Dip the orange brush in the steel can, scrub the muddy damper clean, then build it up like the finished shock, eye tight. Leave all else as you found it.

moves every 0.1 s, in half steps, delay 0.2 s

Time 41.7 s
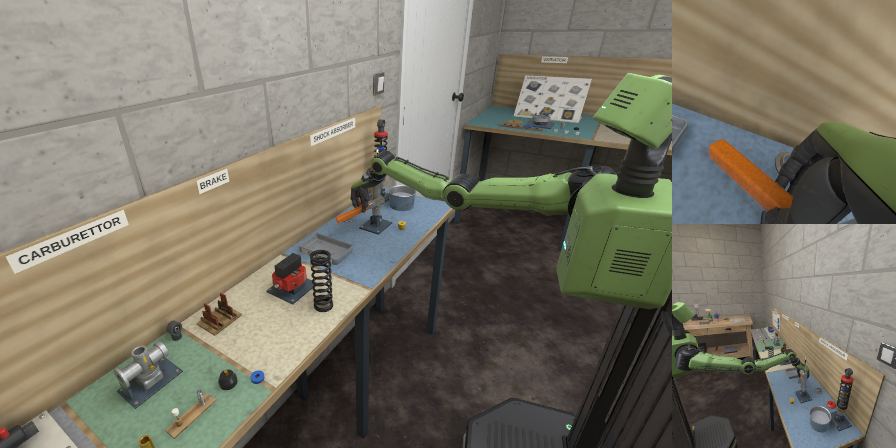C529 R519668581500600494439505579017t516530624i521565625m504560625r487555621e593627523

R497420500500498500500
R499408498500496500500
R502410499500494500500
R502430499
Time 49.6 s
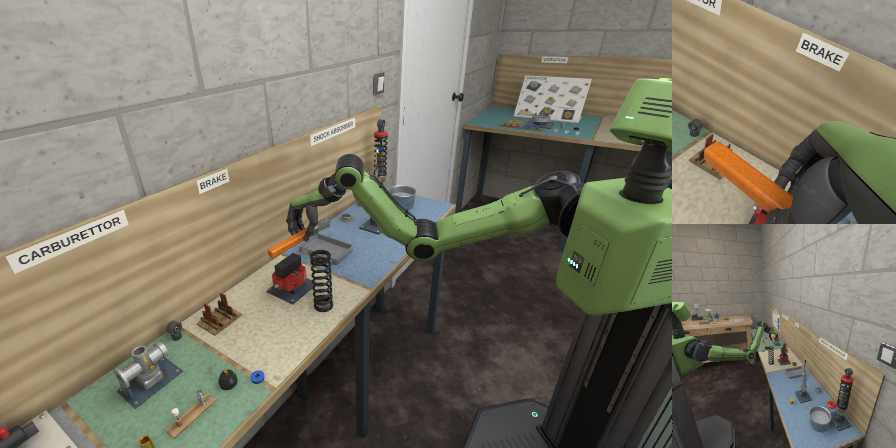C529 R474632473482597486414492551017t516530625i521564625m504560625r488556620e555639475

R452550462505482496500
R443566452505478496500
R442580445502478493500
R446588441499482493500
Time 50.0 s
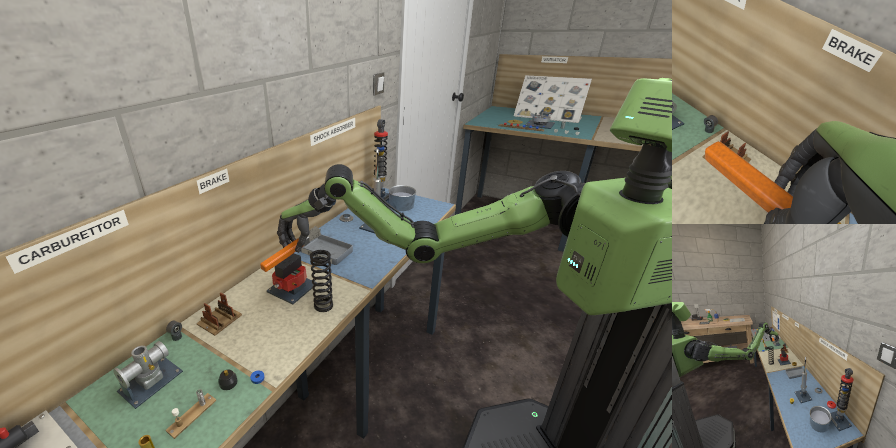C529 R467639468486598486409493542017t516530625i521564625m504560625r488555620e554639471

R457594442496488495500
R469598442495492497500
R481598450493496498500
R490592461493500501500
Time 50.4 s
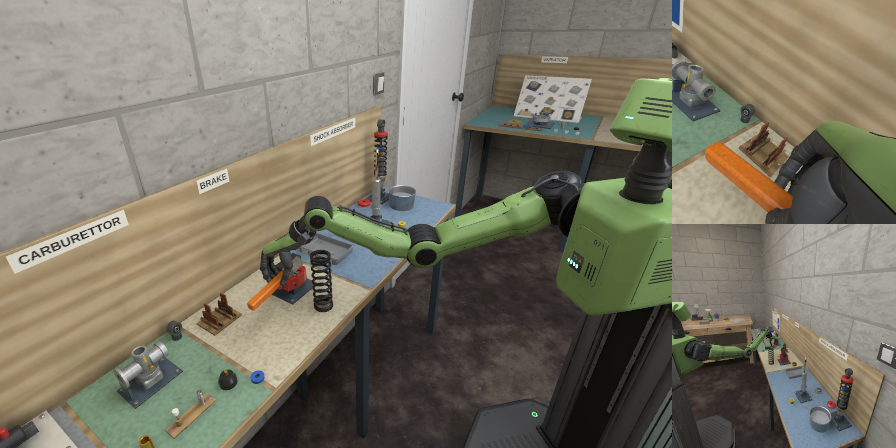C529 R457659455493598484405498531017t516530625i521564625m504560625r488555620e553637463

R496580477496500501500
R498566491
R499548498
R502534499
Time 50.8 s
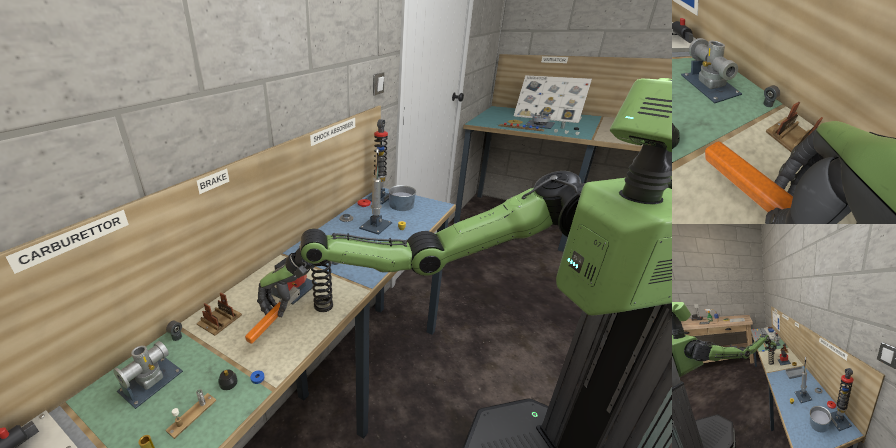C529 R455677448494598480405500530017t516530625i521564625m504560625r488555620e554639459

R502524499
R500524500
R500522500
R500522500
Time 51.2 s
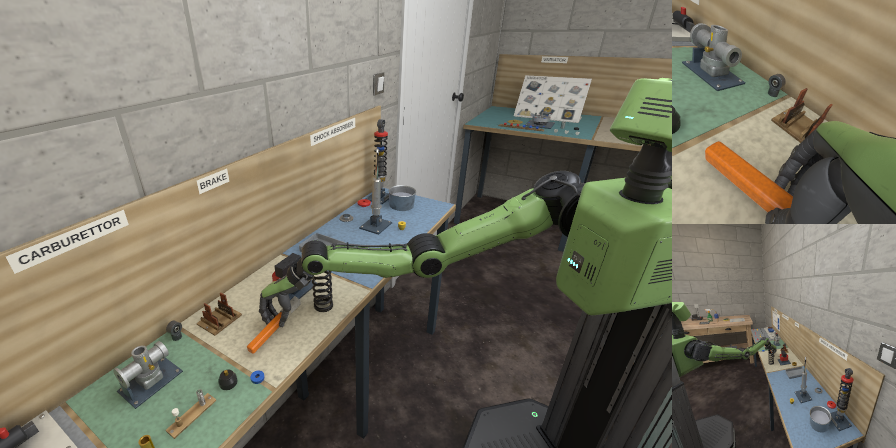C529 R455684448494598480404500530017t516530625i521564625m504560625r488555620e555641459

R500518500500500500500
R500514500
hold
hold
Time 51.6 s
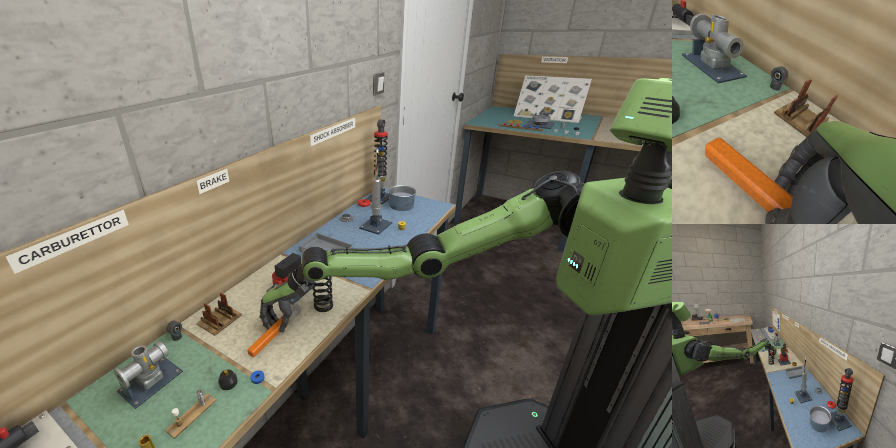C529 R455689448494598480404500530017t516530625i521564625m504560625r488555620e555641459

hold
Rt500514496i500492498m500496499r500498499
Rt499500500i500499500m500499500r500499500
R501498502t500499500i500501500m500501500r500502500
R501494502t500498500i500503500m500503500r500503500
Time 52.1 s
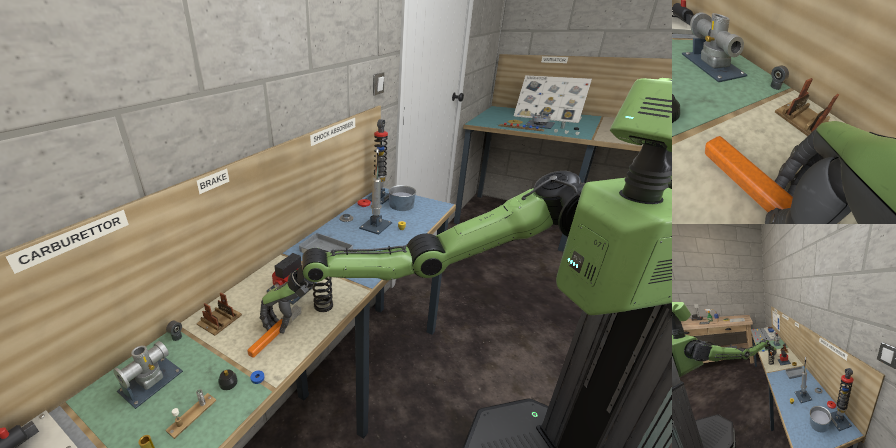C529 R455689448494598480404500530017t516530625i522564625m504560626r488556620e555641459

R500478500t500498500i500504500m500504500r500504500
R502460499t500493500i500508500m500510500r500510501
R511450491t500489499i500511500m500513499r500516501
R521450485t500492499i500507500
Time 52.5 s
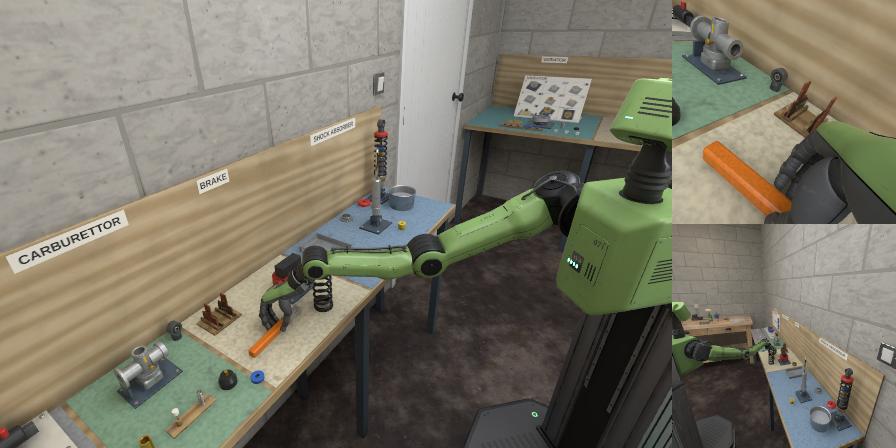C529 R455686448494598480404500530024t516526625i522568625m504564626r488559620e555641459

R521464485m500506500r499509501
R515480490500500500500t499499500r499504501
hold
Rr500501500
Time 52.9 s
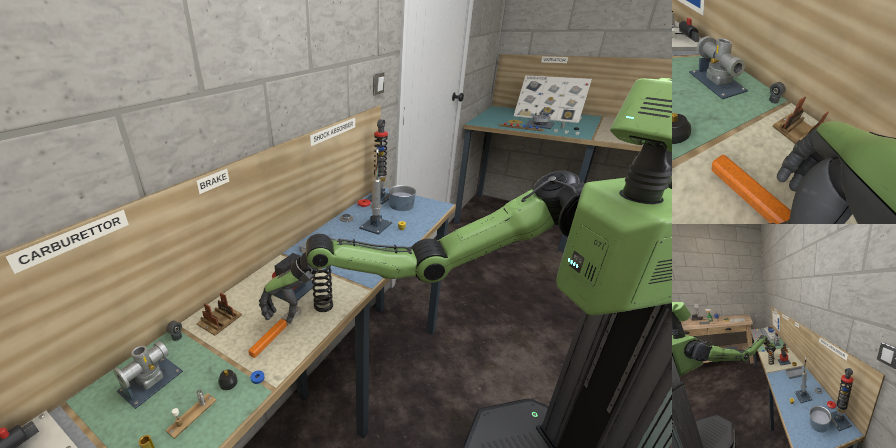C529 R458677446494598480404500529044t516517624i522576625m504576625r488575621e557645458

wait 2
Rt500499500i499501500m500499500
Rt500493501i498509501m501491497r500495498
Rt500483501i496518501m501475479r500480487
Rt500477500i495524499m502469459r502465465
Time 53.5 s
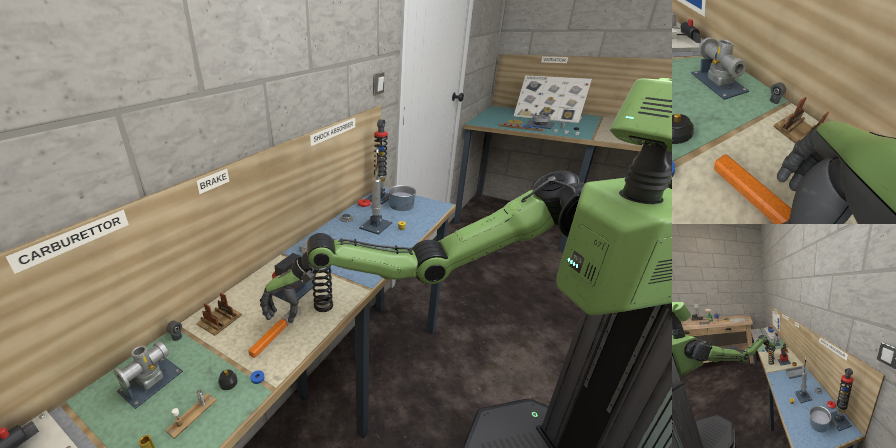C529 R459677445494598479404500529044t515517624i521577625m504576625r488576622e557646458

Rt501480498m502479460r502472456
Rt501487497i498511497r502487461
Rm500500489
Rt500497499m500500494
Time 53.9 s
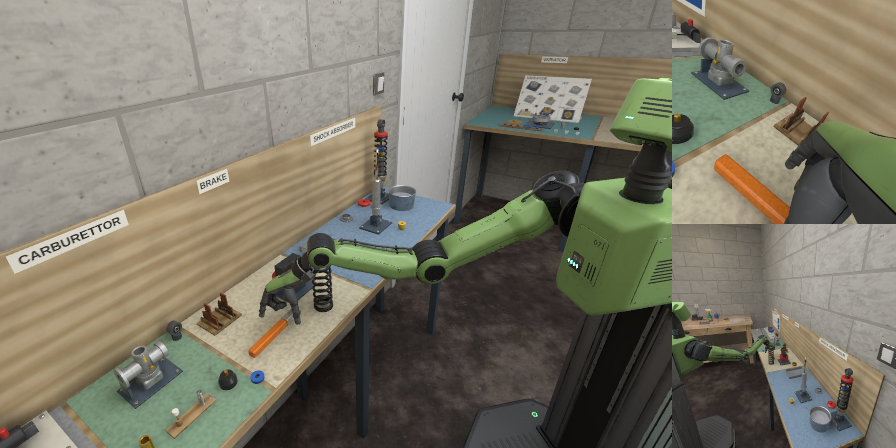C529 R459677445494598479404500529063t515494625i516602625m506544587r489542588e557646458

Rr500500497
hold
Rm500500499
R500496506t500512502i500494501
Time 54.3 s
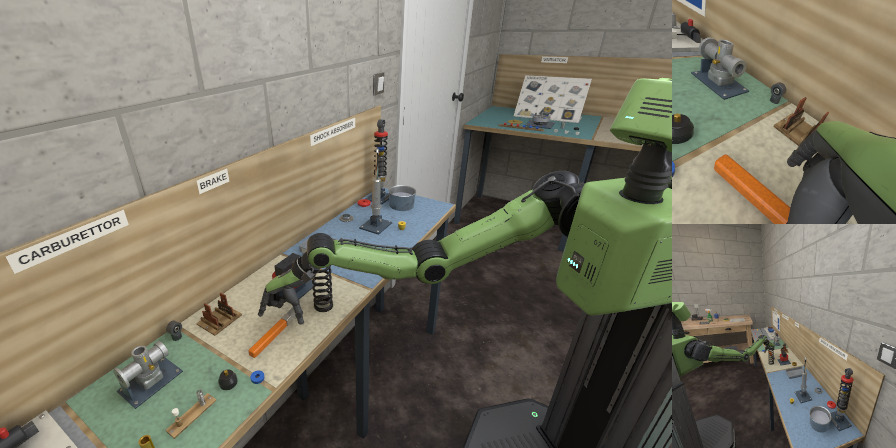C529 R459677445494598479404500529070t515488623i516603625m506543575r490540566e557646458

R496482520500506500500t500518502i500488501
R493466541497514500500t500516501i500489500
R491450563496522501500t500512500
R491438582495526504500t499505500i499493499
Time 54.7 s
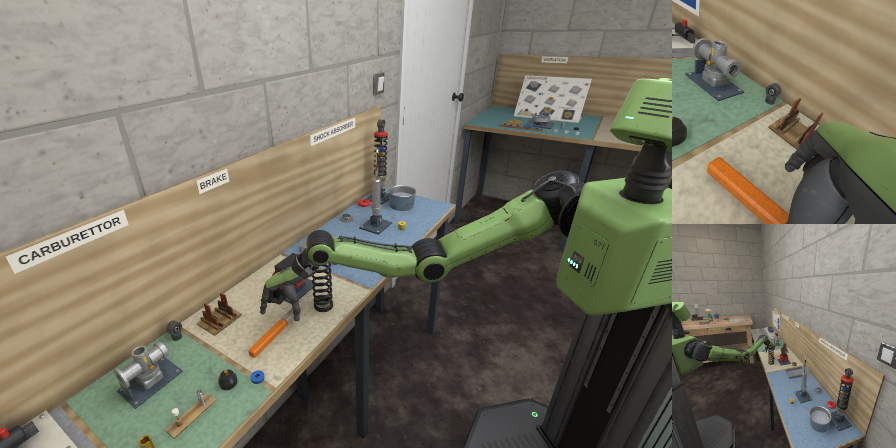C529 R458675448493598479405500532052t515501625i516593627m506543574r490540566e557645459

R493434593495528504500t499503500i499495500
R497436600495530504500t500502500i500499500
R501440605494532505500t501508499i501495500m500500499r500500499
R506450608494532505500t501500500i500499500m501500500r501500500
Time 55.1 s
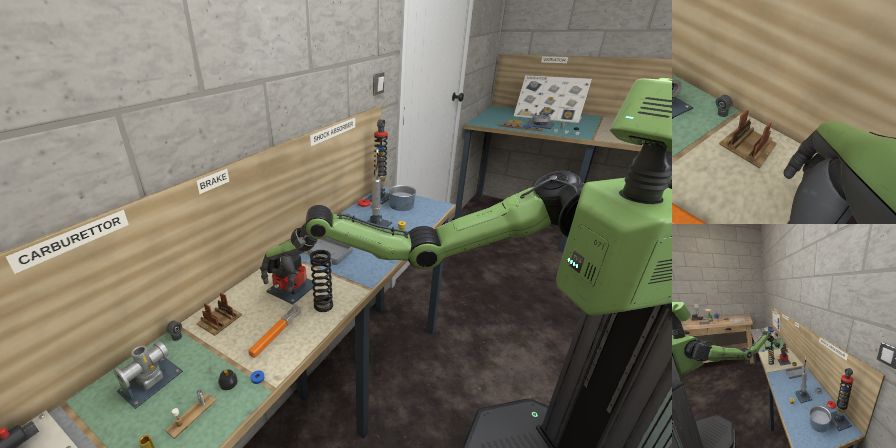C529 R456660468486596477415499552040t515509625i515586625m506543574r490540566e554638469

R510460613497532505500t500498500i500498500r500500501
R513472616497532505500t500497500m500500501r500500501
R517490618498530507500
R520510615501530507500
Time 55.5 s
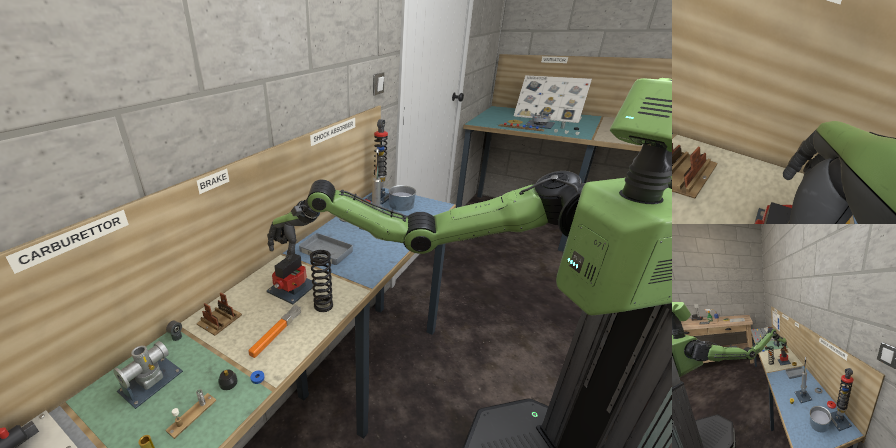C529 R456652489478595478427499569038t515510624i515584625m507543574r490540566e554635478

R520536609502528509500
R520556599502526511500
R521578585500524513500
R521588567499520514500
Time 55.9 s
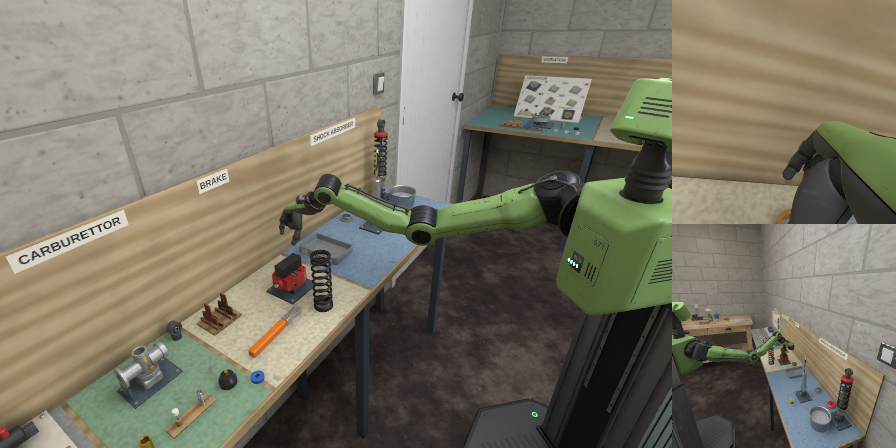C529 R459656513468593484444495583038t515510624i515584625m506543575r490540566e558636489

R521584548499518514500
R517566532498514513500
R513540518497508508500
R508522509498504504500
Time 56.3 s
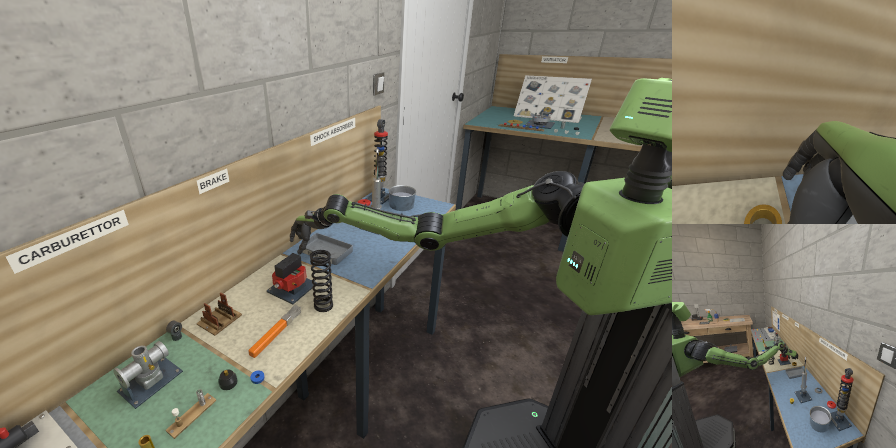C529 R463673526457589488457491590038t515510624i515584625m506543575r490540566e566645496

R503508503
hold
hold
hold
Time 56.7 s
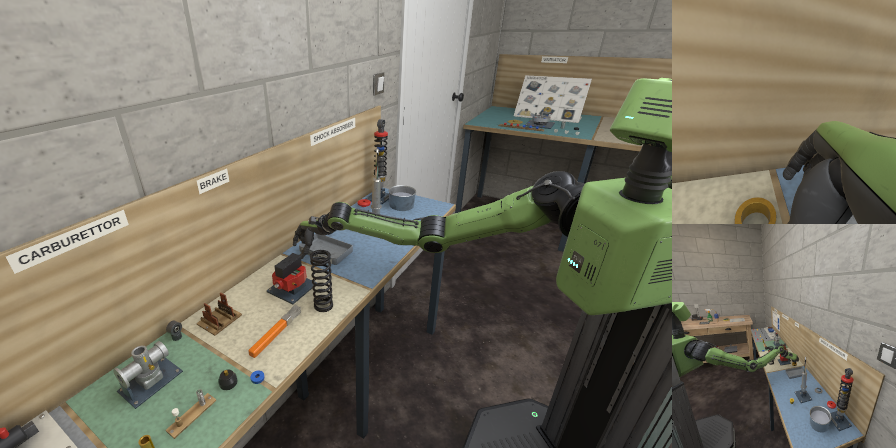C529 R464677528454588488460491591038t515510624i515584625m506543575r490540566e569649498

hold
hold
R502498499
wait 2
R489520496500496500500
R479540494500492500500
R474550491500490500500
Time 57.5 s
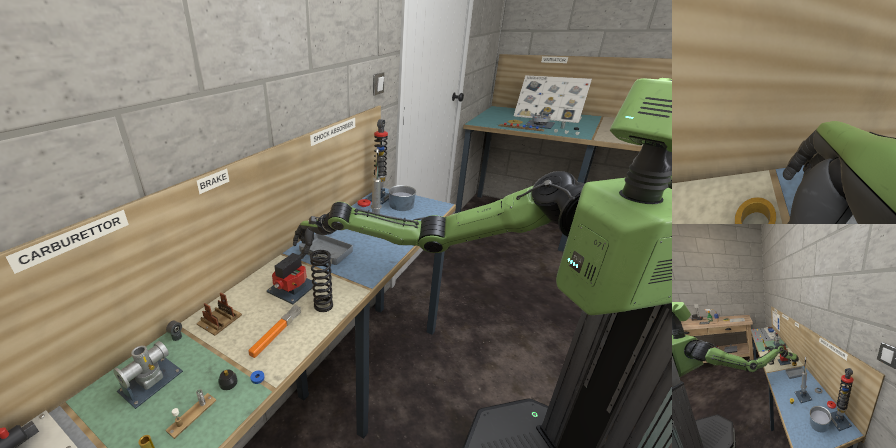C529 R464677528454588488460491591038t515510624i515584625m506543575r490540566e569649498

R475546492500490500500
R482534494500492500500
R490520495
R496510495500498500500
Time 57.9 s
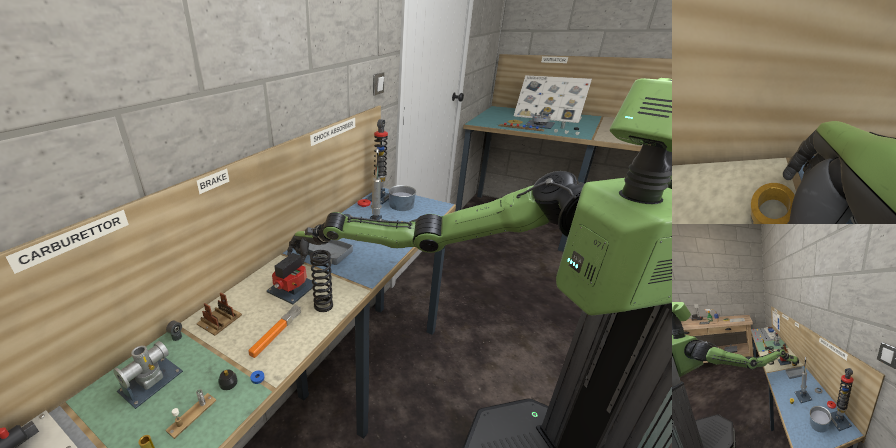C529 R458688526455588484453491588038t515510624i515584625m506543575r490540566e564644493

hold
R500498500
hold
hold
hold
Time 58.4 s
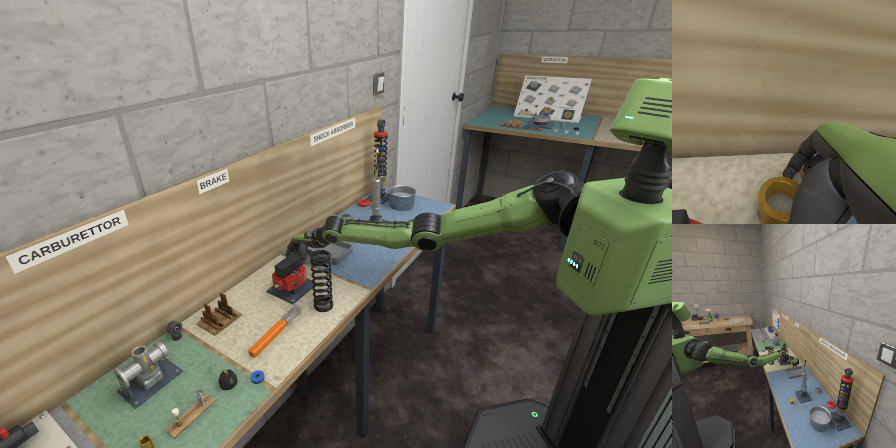C529 R458689526455588484452491587038t515510624i515584625m506543575r490540566e563644493

R498500501
R500500503
hold
hold
hold
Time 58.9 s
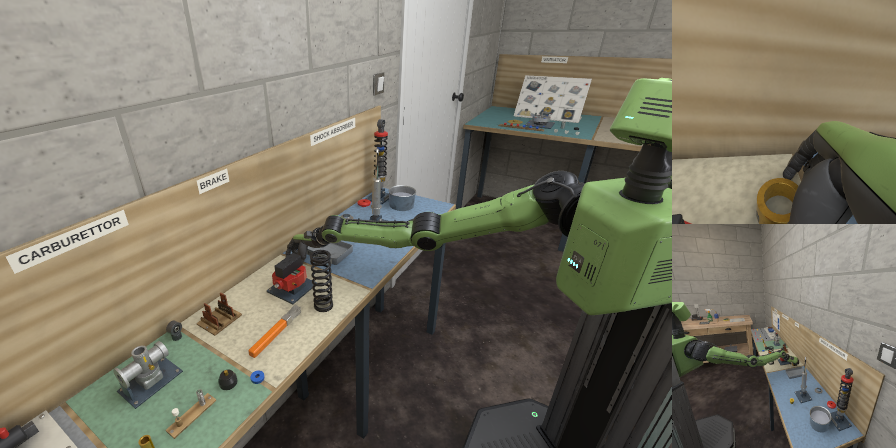C529 R458689526455588484452491587038t515510624i515584625m506543575r490540566e563643493

Rt500506500i500495500
hold
Ri500495500
Rt500504500i500495500
Ri500495500
Rt500499500i500499500
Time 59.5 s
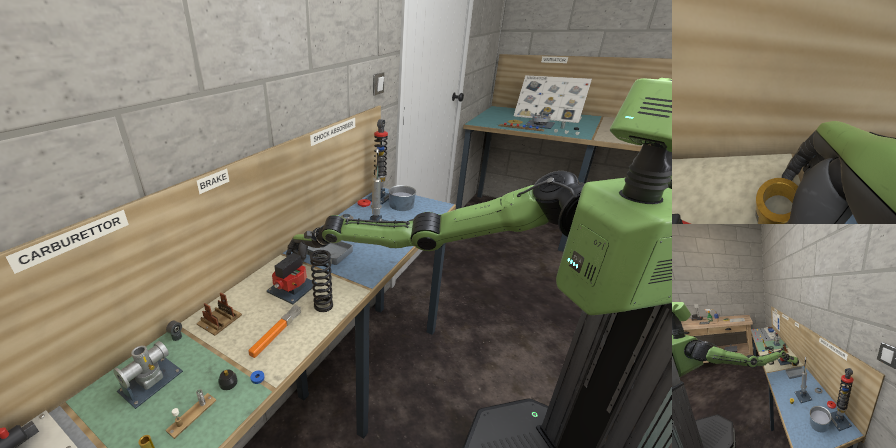C529 R458689526455588484452491587030t515515624i515579625m506543575r490540566e563643493

Rt500504500i500495500m500500499r500500499
Rt501510499i501490499m500500497r500500497
Rt500514498i501485497
Rm500500497r500500497
Rt500515497i501485497m500500497r500500497
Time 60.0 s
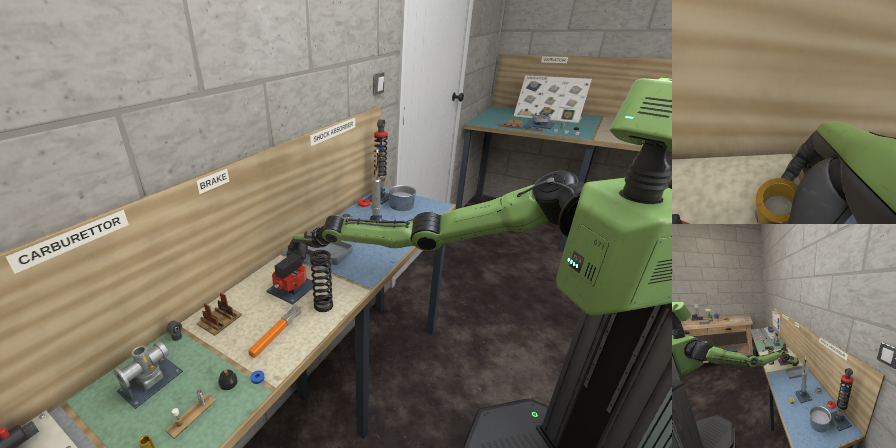C529 R458689526455588484452491587027t515517624i515576626m506543573r490540564e563643493

Rm500500497r500500497
Rm500500497r500500497
Rm500500497r500500497
hold
R503488500501502502500m500500497r500501498
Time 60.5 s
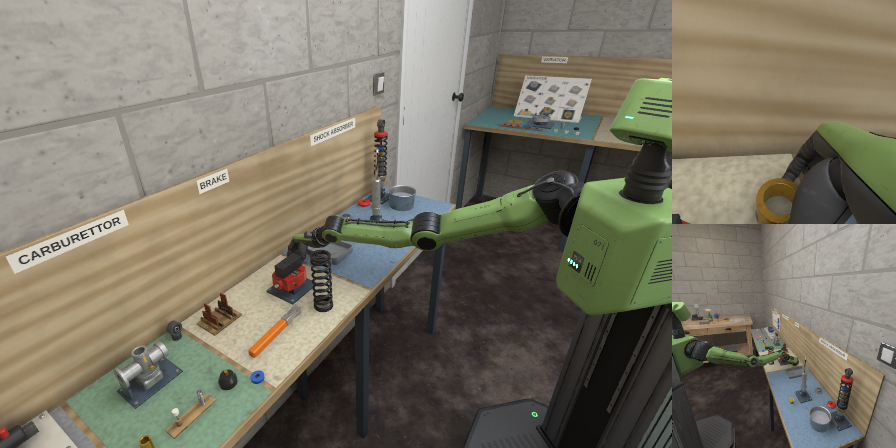C529 R458689526455588484452491587026t515518624i515575625m506543568r490540560e563643493

R507470502501504502500
R514444501500508500500
R518422493498510501500m500501498r500501499
R516406478500506503500
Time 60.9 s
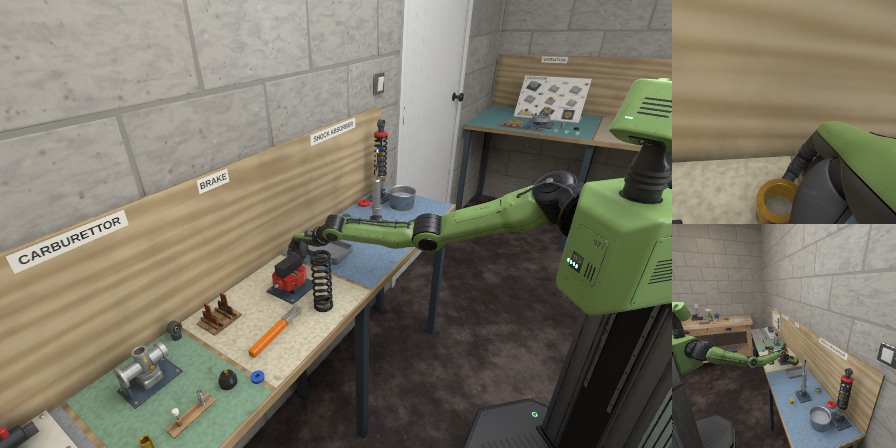C529 R458687526455588485453491588026t515517624i514575625m506544565r490541558e564645494

R509396461
R508392448500498503500m500501499r500501499
R513390441501496504500
R523392441501496504500
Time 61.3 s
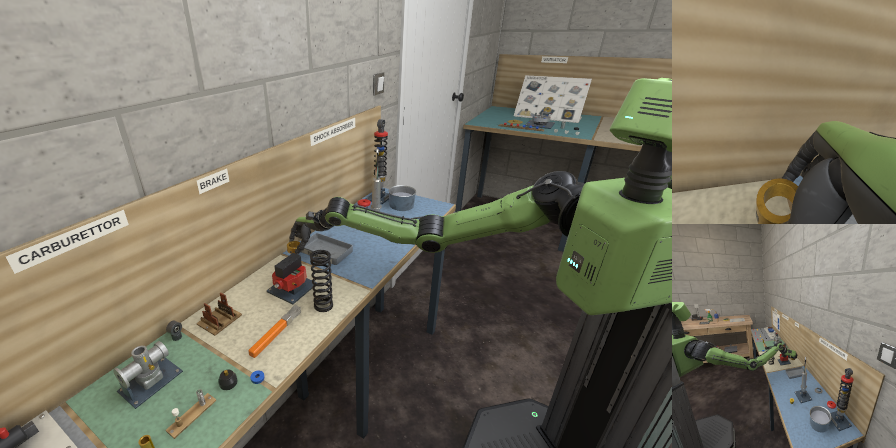C529 R462665521453587487457491590027t515517624i514575625m506545563r490542557e566647496

R531392441500496506500
R540396442
R550400441500496503500
R552412444501496504500
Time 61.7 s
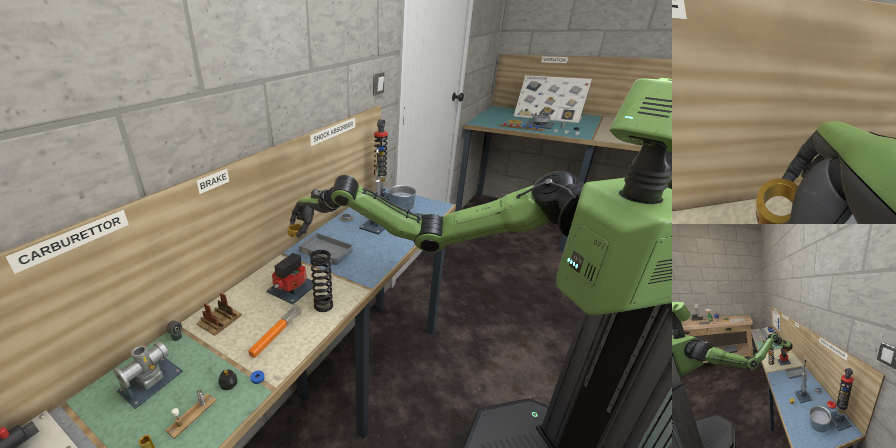C529 R466646510450586486455489589027t515517624i514575625m506545562r490543556e566646495

R552428453500496503500
R541448465500498503500
R526468478
R511486488500498500500
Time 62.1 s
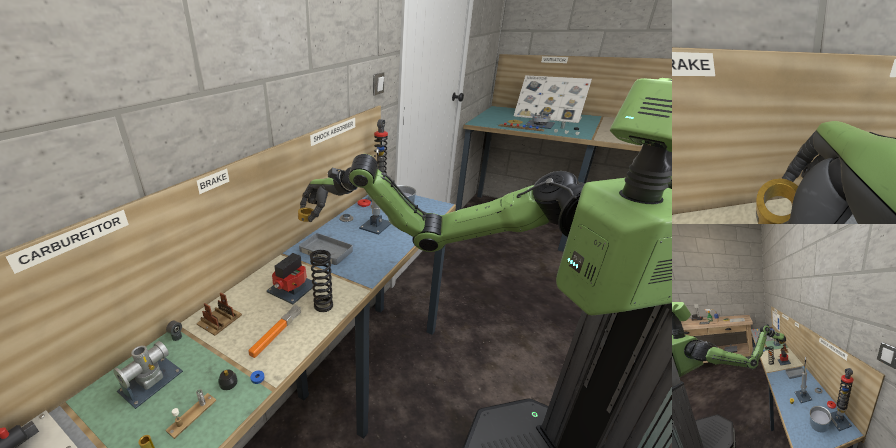C529 R479626499448584485454487588027t515517624i514575625m506545562r490543556e564645494

hold
R500498497
hold
hold
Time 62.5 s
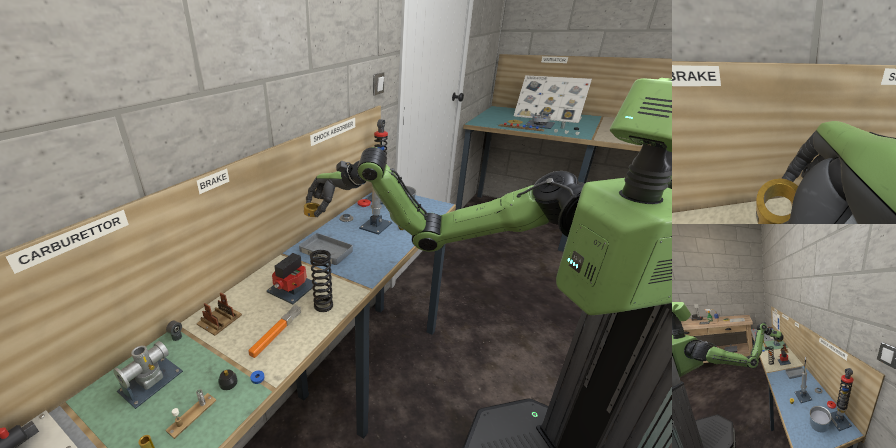C529 R481623497448584484453487587027t515517624i514575625m506545562r490543556e564644493

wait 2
B500500493
R500498500 B500500481
R501498502 B500500466
R503498503 B500500453
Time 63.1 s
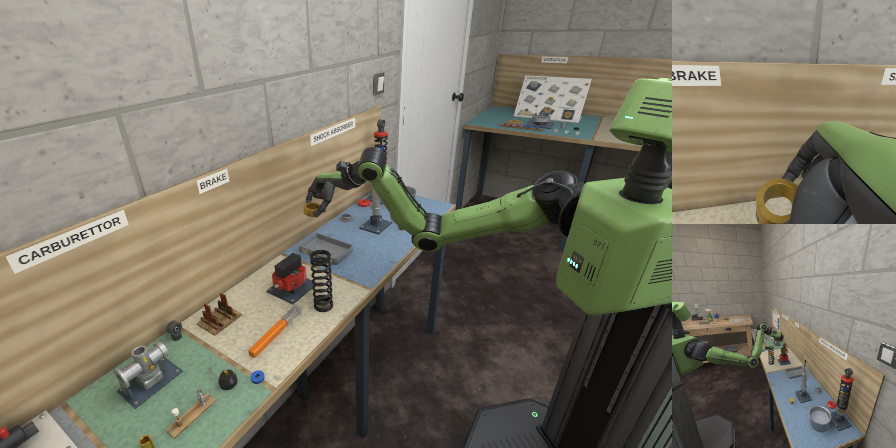C529 R481623497448584484453487587027t515517624i514575625m506545562r490543556e564644494

R503498503 B500500442
B500500434
B500500428
R503498500 B500500424
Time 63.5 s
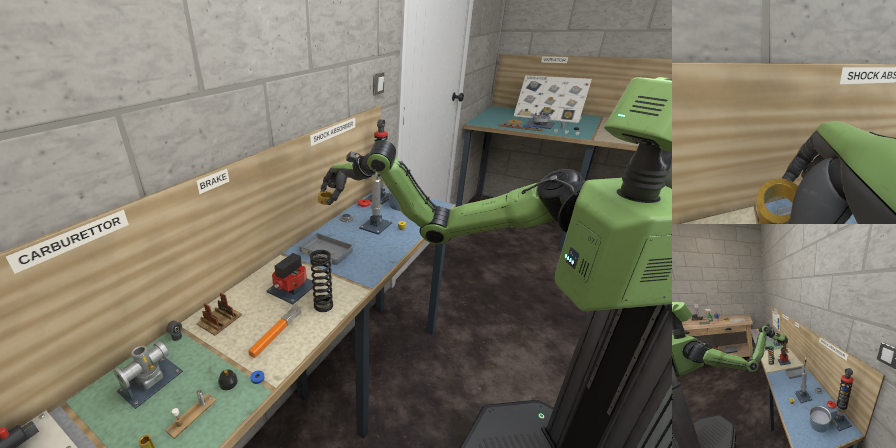C529 R492623520446584492465487593027t515517624i514575625m506545562r490543556e574644505

B500500423
R503498500500502500500 B500500425
B500500430
R499498498500500500500 B500500437
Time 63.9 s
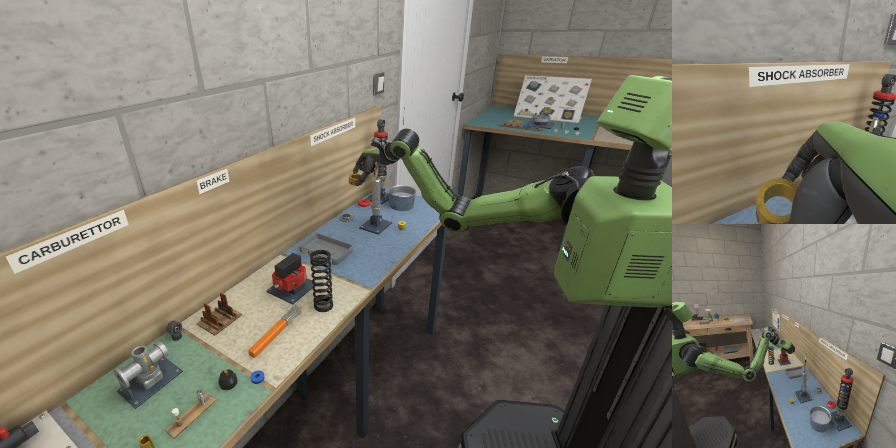C529 R518623554446584504486487598027t515517624i514575625m506545562r490543556e594644522

B500500446
B500500457
B500500470
B500500484
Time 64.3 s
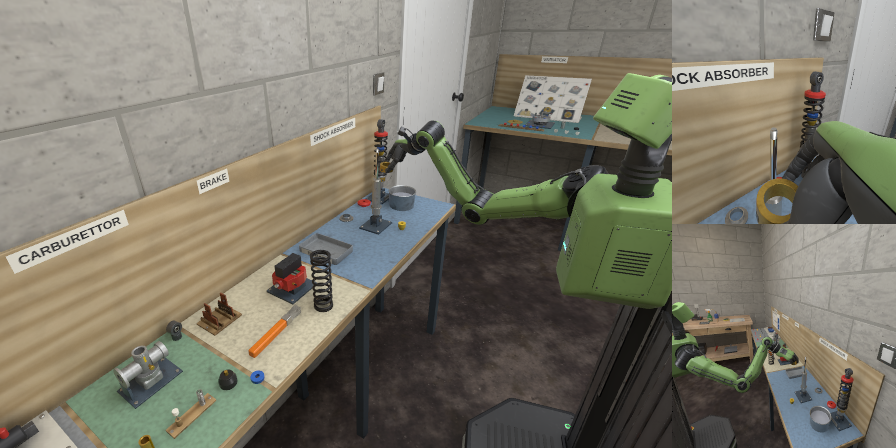C529 R545623578447584514505487599027t515517624i514575625m506545562r490543556e614644532

R496500495
hold
hold
R503498500
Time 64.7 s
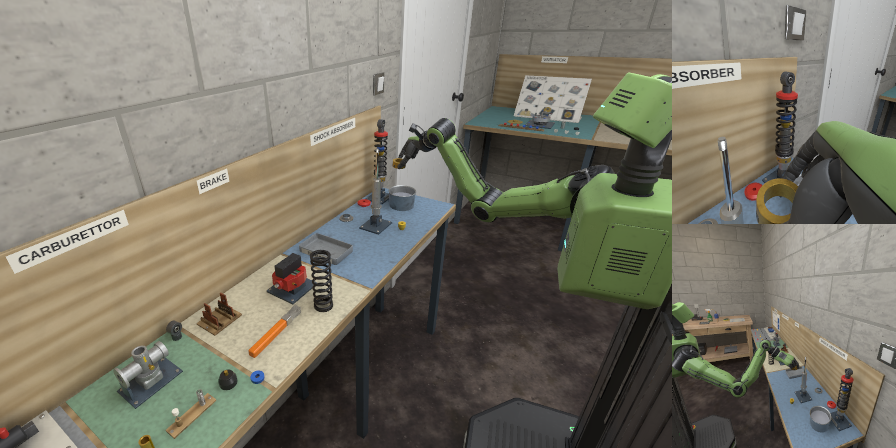C529 R554623584448584517511487599027t515517624i514575625m506545562r490543556e620644534

hold
R500498500500500500500
hold
hold
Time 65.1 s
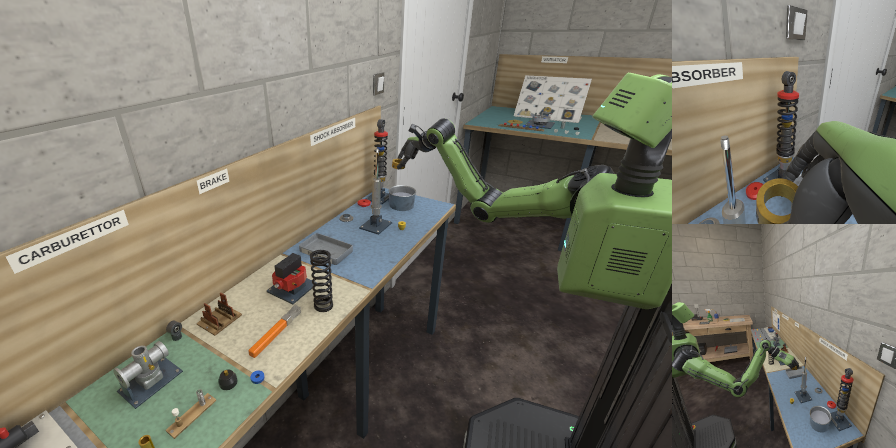C529 R554623584448584517511487599027t515517624i514575625m506545562r490543556e620644534

hold
R494480508497498497500
R486460517498494494500
R475438529496490493500
